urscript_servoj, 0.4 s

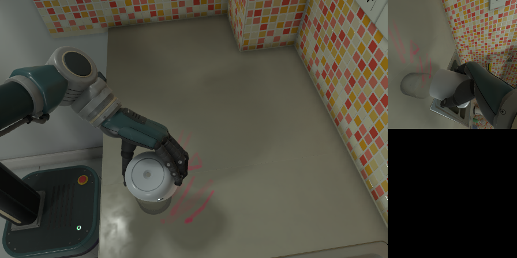R joints 107 54 -127 116 -141 80 -116, 539 -298 146, -1 -58 -81, 100 -3 1, 78, tips 16 0 126, 21 95 127, 4 92 126, -12 91 122, -27 92 108. Torso joints 744. Camera 595 -543 633, 5 57 -82, 99 -14 -3
servoj([1.8750, 0.9418, -2.2082, 2.0285, -2.4558, 1.4045, -2.0178])
rq_move(47)
set_thumb([0.016, 0.000, 0.126])
set_index([0.021, 0.095, 0.127])
set_middle([0.004, 0.092, 0.126])
set_ring([-0.012, 0.091, 0.122])
set_little([-0.027, 0.092, 0.108])
set_torso([0.744])

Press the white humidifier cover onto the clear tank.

servoj([1.8534, 0.9381, -2.2210, 2.0435, -2.4842, 1.4373, -2.0234])
rq_move(86)
set_thumb([0.015, 0.029, 0.126])
set_index([0.021, 0.083, 0.129])
set_middle([0.005, 0.075, 0.123])
set_ring([-0.012, 0.087, 0.122])
set_little([-0.028, 0.093, 0.108])
set_torso([0.745])
